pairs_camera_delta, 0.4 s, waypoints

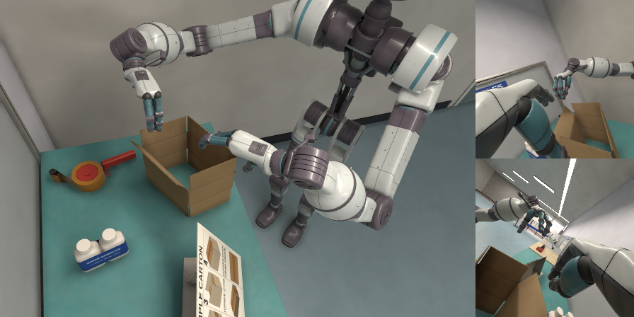R -247 -100 1021, 7 92 38, 39 33 -86, 0, tips 21 50 153, 30 65 155, 6 64 154. L -29 -10 942, -50 21 84, 78 54 33, 119, tips 21 14 152, 30 -130 154, 6 -130 155. Base. Camera 1137, 11 -60 -79

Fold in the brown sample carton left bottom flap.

R: position x=-47 y=-73 z=+83 rotation rx=-3.0 ry=+4.9 rz=+1.8 thumb thumb_x=+1 thumb_y=+2 thumb_z=-1 index index_x=+0 index_y=-2 index_z=+0 middle middle_x=+0 middle_y=+0 middle_z=+0 | L: position x=-22 y=-56 z=+77 rotation rx=-8.9 ry=+4.8 rz=+21.9 thumb thumb_x=+0 thumb_y=+0 thumb_z=+0 index index_x=+0 index_y=+0 index_z=+1 middle middle_x=+0 middle_y=+0 middle_z=+0 | base forward=+0 left=+0 turn_left=+0.0
